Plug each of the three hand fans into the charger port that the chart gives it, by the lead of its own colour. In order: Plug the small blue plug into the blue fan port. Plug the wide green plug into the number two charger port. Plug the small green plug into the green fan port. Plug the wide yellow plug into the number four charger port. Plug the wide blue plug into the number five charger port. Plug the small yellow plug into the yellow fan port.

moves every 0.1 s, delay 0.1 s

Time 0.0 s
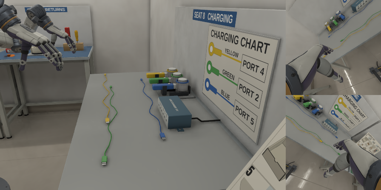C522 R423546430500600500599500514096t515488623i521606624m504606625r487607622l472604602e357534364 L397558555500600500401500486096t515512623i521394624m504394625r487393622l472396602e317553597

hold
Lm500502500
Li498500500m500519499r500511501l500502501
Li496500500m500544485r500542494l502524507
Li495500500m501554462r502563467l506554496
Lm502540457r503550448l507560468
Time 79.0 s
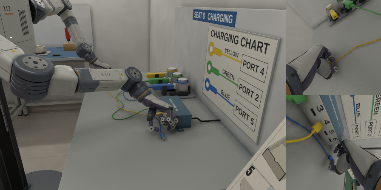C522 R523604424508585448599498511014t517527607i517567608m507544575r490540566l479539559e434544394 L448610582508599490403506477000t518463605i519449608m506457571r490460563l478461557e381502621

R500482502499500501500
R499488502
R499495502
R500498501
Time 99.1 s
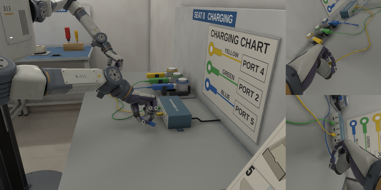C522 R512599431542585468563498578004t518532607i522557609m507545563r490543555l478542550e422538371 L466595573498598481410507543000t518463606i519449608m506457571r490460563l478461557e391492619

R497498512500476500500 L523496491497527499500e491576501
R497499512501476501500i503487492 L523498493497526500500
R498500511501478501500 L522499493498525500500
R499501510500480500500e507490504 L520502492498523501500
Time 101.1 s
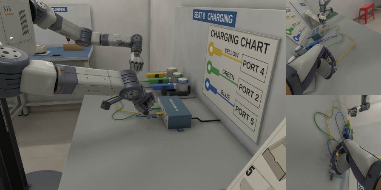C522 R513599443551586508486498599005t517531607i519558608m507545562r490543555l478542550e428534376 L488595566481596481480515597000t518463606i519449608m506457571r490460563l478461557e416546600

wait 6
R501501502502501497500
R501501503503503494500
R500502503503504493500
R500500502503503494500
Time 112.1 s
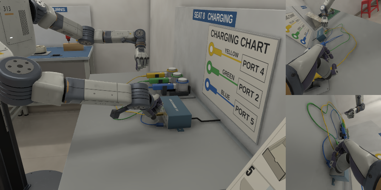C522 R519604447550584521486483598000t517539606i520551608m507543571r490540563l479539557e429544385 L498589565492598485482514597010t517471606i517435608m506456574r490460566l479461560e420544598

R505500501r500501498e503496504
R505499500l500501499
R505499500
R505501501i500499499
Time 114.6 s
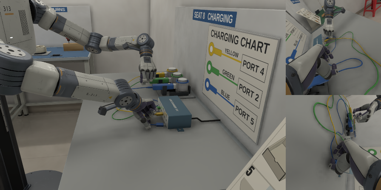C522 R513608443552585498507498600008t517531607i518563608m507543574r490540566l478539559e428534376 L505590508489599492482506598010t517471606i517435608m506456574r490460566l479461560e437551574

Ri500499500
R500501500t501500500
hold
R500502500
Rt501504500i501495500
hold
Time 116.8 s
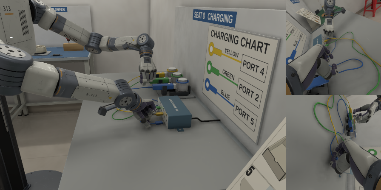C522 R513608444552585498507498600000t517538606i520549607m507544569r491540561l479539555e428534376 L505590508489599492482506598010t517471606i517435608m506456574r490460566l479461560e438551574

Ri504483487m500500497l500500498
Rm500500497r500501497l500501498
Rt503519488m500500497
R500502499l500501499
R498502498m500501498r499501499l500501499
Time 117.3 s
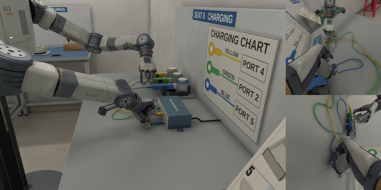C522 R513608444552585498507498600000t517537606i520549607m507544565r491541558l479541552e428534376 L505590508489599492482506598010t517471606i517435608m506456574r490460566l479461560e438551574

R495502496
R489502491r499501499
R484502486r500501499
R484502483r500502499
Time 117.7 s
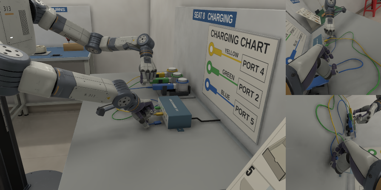C522 R511608442552585498507498600000t517538606i520549607m507545563r490542557l478542551e427533374 L505590508489599492482506598010t517471606i517435608m506456574r490460566l479461560e437551574

R485502483
R487502483
R490502485
R493502489
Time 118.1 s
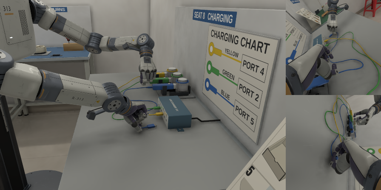C522 R504608435552585498507498600000t517538606i520549607m507545563r490543556l478542551e421532367 L505590508489599492482506598010t517471606i517435608m506456574r490460566l479461560e437551574

R496502493500500500500
R498502496
hold
hold
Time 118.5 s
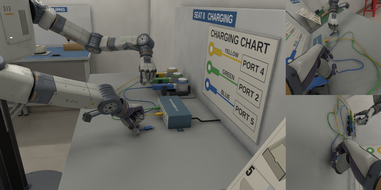C522 R502608432552585498507498600000t517538606i520549607m507545563r490543556l478542551e419532365 L505590508489599492482506598010t517471606i517435608m506456574r490460566l479461560e437551574

hold
R500500500
hold
hold
hold
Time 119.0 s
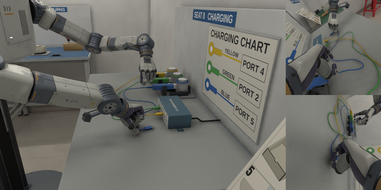C522 R502608432552585498507498600000t517538606i520549607m507545563r490543556l478542551e419532365 L505590508489599492482506598010t517471606i517435608m506456574r490460566l479461560e438551574

Rt503518489i504484488
Rt502509495i502495494m500499503r500499502l500500501
Rt501497500i499510499m499499507r500498506l500499503
Rt500490501i498517500l501498505
Rt500487502i498517501r500499504l500499504
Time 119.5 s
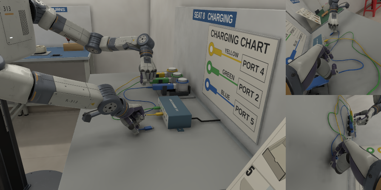C522 R502608432552585498507498600000t518537605i519555606m506544568r490541560l478541553e419532365 L505590508489599492482506598010t517471606i517435608m506456574r490460566l479461560e438551574

Rt500490502m500500502r500500502
Rt500495501i500503501m500500505r500500502l500500502
Rt500497500r500500502
R500500499500498500500i500499500r500500502l500500502
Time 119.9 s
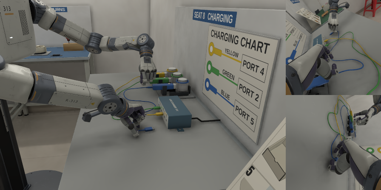C522 R502608432552585498507498600015t517526607i518568608m506543573r490541563l478540557e419532365 L505590508489599492482506598010t517471606i517435608m506456574r490460566l479461560e437551574

R500498499500494500500r500500502
R501494499500490500500t500501500l501500501
R503491501500488500500t500502500r500499501
R504490502500488500500l501499501
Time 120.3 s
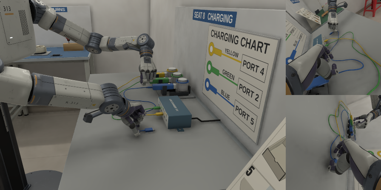C522 R503606432552585503497498600016t517525607i517568607m506544574r490541565l478540559e418534365 L505590507489599492482506598010t517471606i517435608m506456574r490460566l479461560e438551574

R505489502500488500500
R506490502500488500500
R506492503500488500500
R506494503500488500500
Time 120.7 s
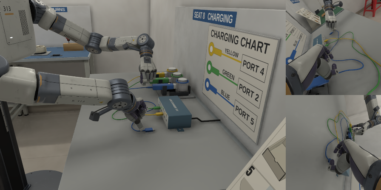C522 R505602433551585513478498598014t517526607i517568607m506544574r490540566l479539560e420536368 L505590508489599492482506598010t517471606i517435608m506456574r490460566l479461560e437551574

R507494503500488500500
R507495502500488500500
R506496502500488500500
R505497501500490500500
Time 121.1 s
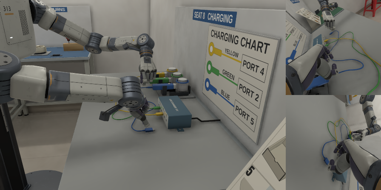C522 R507600435548585522461498592014t517526607i517568607m506544574r490540566l479539560e424537373 L505590508489599492482506598010t517471606i517435608m506456574r490460566l479461560e438551574

Re507496506
R501500500
R500500500500500500500
hold
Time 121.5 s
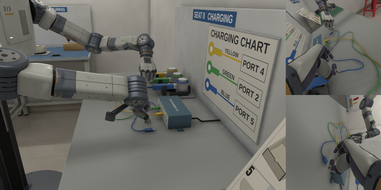C522 R508599435546585525455498589014t517526607i517568607m506544574r490540566l479539560e427536376 L505590508489599492482506598010t517471606i517435608m506456574r490460566l479461560e438551574

hold
R500504498500504500500
R500508496500508500500
R500512494500513501500
R501514494500515501500
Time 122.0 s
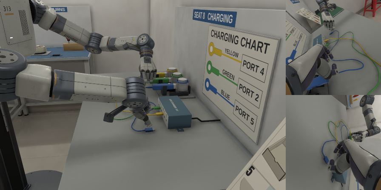C522 R509601434548585523460498592014t517526607i517568607m506544574r490540566l479539560e426537375 L505590508489599492482506598010t517471606i517435608m506456574r490460566l479461560e438551574

R501515496500514500500
R500514497500511500500
R500510499
R500506500
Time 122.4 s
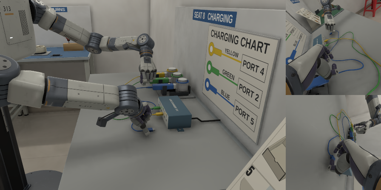C522 R509607432550586513479498598014t517526607i517568607m506544574r490540566l479539560e422539372 L505590508489599492482506598010t517471606i517435608m506456574r490460566l479461560e438551574

hold
R500501500499500500500t500501500
hold
hold
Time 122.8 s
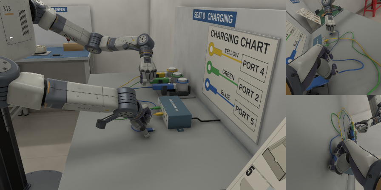C522 R509608432550586512480498598014t517527606i517568607m506544574r490540566l479539560e422540373 L505590508489599492482506598010t517471606i517435608m506456574r490460566l479461560e438551574

hold
R500501500
hold
R500502500
Rt500504500i500495500
hold
Rt501504500
Ri501495500
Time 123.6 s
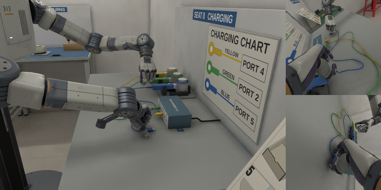C522 R509608432550586512480499598010t517530606i518565607m506544574r490540566l479539560e422540373 L505590508489599492482506598010t517471606i517435608m506456574r490460566l479461560e437551574

R500503499
Rt500502500i500495500
Rt500503500i500495500
hold
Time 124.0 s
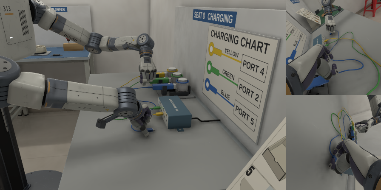C522 R509608432551586512480498598005t517532606i518561607m506544574r490540566l479539560e422540373 L505590508489599492482506598010t517471606i517435608m506456574r490460566l479461560e438551574

R501502498t500499500i500499500
Rt501503498i501496498m500500498r500500499l500500499
R501503498t502508495i502491495m500500497r500500497l500500497
Rt501511494i502489494m500500497
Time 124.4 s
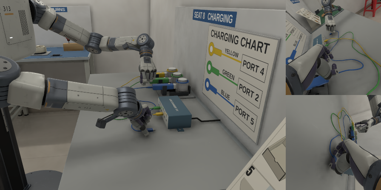C522 R509608432550586512480498598004t517533606i518560607m506544574r490540566l479539559e422540373 L505590508489599492482506598010t517471606i517435608m506456574r490460566l479461560e437551574

Rm500500497r500500497l501500497
Rt501512494i502488494m500500497r500500497
Rm500500497l501501498
Rm500500497r500500497l500501498
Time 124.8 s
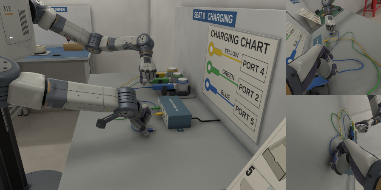C522 R509608432550586512480498598004t517533606i518560607m506544569r490540561l479539555e422540373 L505590508489599492482506598010t517471606i517435608m506456574r490460566l479461560e438551574

hold
R500500499m500500497r500501497l500500498
R500491500500501500500
R501481504500502500500t501510495i502489495m500500497r500501498l500501498
R503474518501503499500t501506497i502493497r500501498
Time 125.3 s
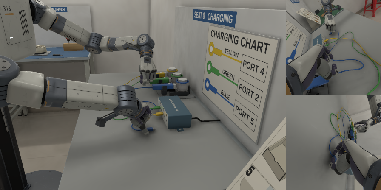C522 R509606432550586511481499598004t517533606i518560608m506544565r490541558l479540553e422539372 L505591507489599492482506598010t517471606i517435608m506456574r490460566l479461560e438551574

R504476531501503499500t500505497i501494497m500501498
R507488528500503500500r499501499l500501499e513491510
R510499517500502500500r499502499e511497512
R507502506e505500507
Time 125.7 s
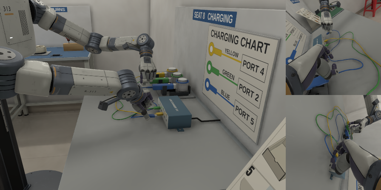C522 R511599442551585509485498599004t517533606i518560608m506545563r490542556l478542551e426535373 L505590508489599492482506598010t517471606i517435608m506456574r490460566l479461560e438551574

hold
R500500499
hold
hold
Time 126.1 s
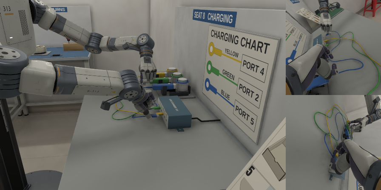C522 R513599443552585509485498599004t517533606i518560608m506545563r490543556l478542551e427535375 L505590507489599492482506598010t517471606i517435608m506456574r490460566l479461560e438551574

hold
hold
hold
hold
R503503503500500501500
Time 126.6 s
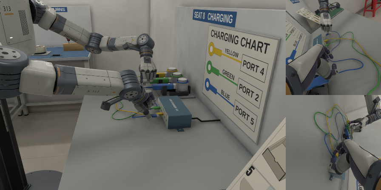C522 R513599443552585509485498599004t517533606i518560608m506545563r490543556l478542551e427535375 L505590508489599492482506598010t517471606i517435608m506456574r490460566l479461560e438551574

R506505506500500502500
R508506508500499503500
R508506508
R507505506500499502500
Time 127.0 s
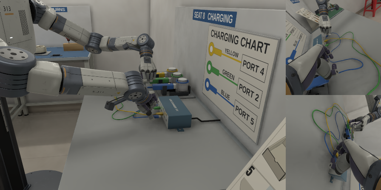C522 R515601446549587510485497599004t517533606i518560608m506545563r490543556l478542551e430536379 L505590508489599492482506598010t517471606i517435608m506456574r490460566l479461560e438551574

R505503504
R504501502
R503500501
R503500500
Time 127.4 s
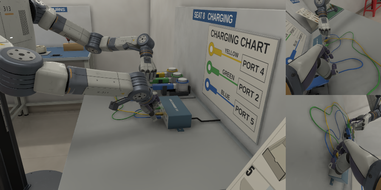C522 R517603447548587510484497599004t517533606i518560608m506545563r490543556l478542551e432537384 L505590508489599492482506598010t517471606i517435608m506456574r490460566l479461560e438551574

hold
R502500500
R503500500
R503500501
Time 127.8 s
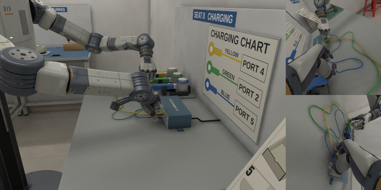C522 R518603447548587510484497599004t517533606i518560608m506545563r490543556l478542551e432537385 L505590508489599492482506598010t517471606i517435608m506456574r490460566l479461560e438551574

R502500501
R502499501
R503499500
R503500500500501500500t500505498i501493496
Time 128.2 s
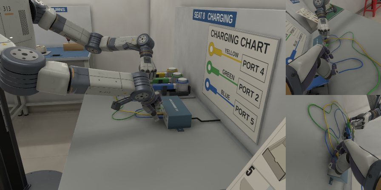C522 R519602447548587510484497599004t518533606i518560608m506545563r490543556l478542551e433537386 L505590507489599492482506598010t517471606i517435608m506456574r490460566l479461560e438551574

R502501500500502500500t500507497i502492495
R501501500500502500500t500508497i502491495
R501500500t500510495i502490494
Rt501511495i502489494
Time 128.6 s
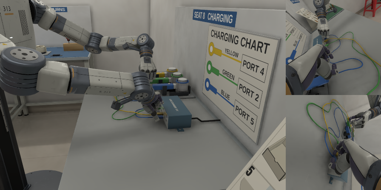C522 R519602447548587509486497599004t518533607i519559608m506545563r490543556l478542551e433537385 L505590508489599492482506598010t517471606i517435608m506456574r490460566l479461560e438551574

Rt501512494i502488493
R501501500499500500500t501514492i503486491
R501501501496497500500t501516491i503485490
R501500500494495499500t501519489i504483489
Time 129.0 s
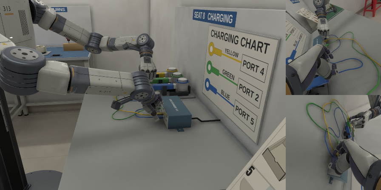C522 R519602447548587508486498599004t518533607i518559607m506545563r490543556l478542551e433537385 L505590508489599492482506598010t517471606i517435608m506456574r490460566l479461560e437551574

R501500500495496499500
R502501500497499500500
R503501500497500500500
R504500500
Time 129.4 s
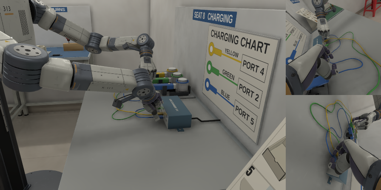C522 R519602447548588505482504598004t519533607i518559607m506545563r490543556l478542551e434536387 L505590507489599492482506598010t517471606i517435608m506456574r490460566l479461560e438551574

R504500500
R505500500
R506500500502500500500
R507500500505500500500
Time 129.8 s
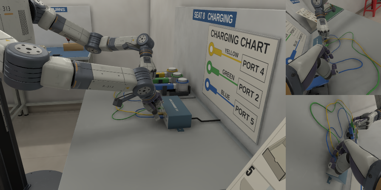C522 R520602447548588504481506598004t519533607i518559607m506545563r490543556l478542551e435535388 L504590507489599492482506598010t517471606i517435608m506456574r490460566l479461560e438551574

hold
hold
hold
hold
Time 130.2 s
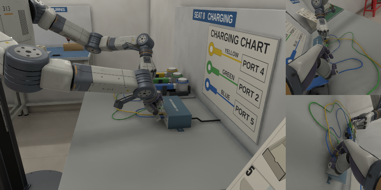C522 R520602447548587508481502598004t519533607i518559607m506545563r490543556l478542551e434536388 L504590507489599492482506598010t517471606i517435608m506456574r490460566l479461560e438551574

hold
hold
hold
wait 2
R501501500
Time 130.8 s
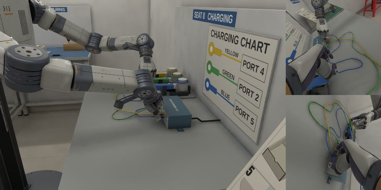C522 R521602447548587508481502598004t519533606i518559607m506545563r490543556l478542551e435536388 L505590508489599492482506598010t517471606i517435608m506456574r490460566l479461560e438551574

R500500500t499514492i503486492
R499500500t500505498i501495498
R499500500501500501500t500499500i500501500
R497501499505502500500
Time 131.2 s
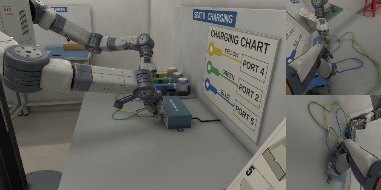C522 R521602447548587508481502598004t519533607i518559608m506545563r490543556l478542551e434536387 L505590508489599492482506598010t517471606i517435608m506456574r490460566l479461560e438551574

R495502499510503500500e491509491
R494502498512503499500
R495502498512503499500i500501500m500500502r500499501l500499501
R496503498508502499500t499501500m500499506r500499502
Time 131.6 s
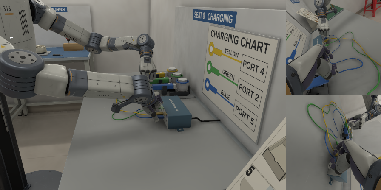C522 R519602447549586516485490598005t519532607i518560607m506545563r490543556l478542551e431540384 L505590508489599492482506598010t517471606i517435608m506456574r490460566l479461560e438551574

R498503499503501500500m500498507r500498506l501498505
Ri500501500m500499507r500499504l501499503
R500501500t499500500m500500505l501499506
Rt499505500i500496501m500501504r500499506l500499505
